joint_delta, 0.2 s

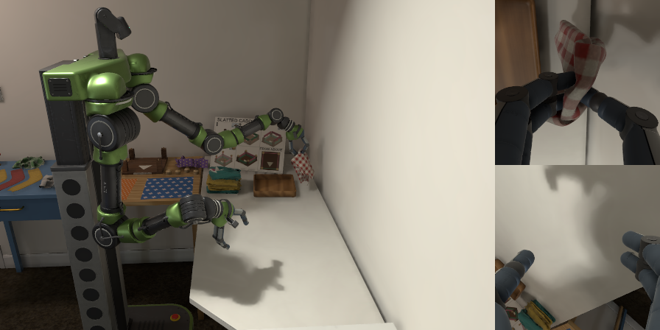R joints 22 -15 136 58 -78 132, 444 -204 152, 36 34 -87, -70 -53 -49, 90, tips 0 -54 146, 12 53 147, -12 53 147. L joints 24 44 65 30 -58 146, 791 459 186, 31 -3 -95, 94 -10 31, 0, tips 0 5 141, 12 -8 144, -12 -9 144. Torso joints 583. Base. Camera 427 -1431 914, 5 92 -38, 100 -5 0

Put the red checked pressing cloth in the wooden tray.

R500500500500500500501t500500500i500500500m500500500 L499497454518568476500t500482490i500516492m500516492 B500500500
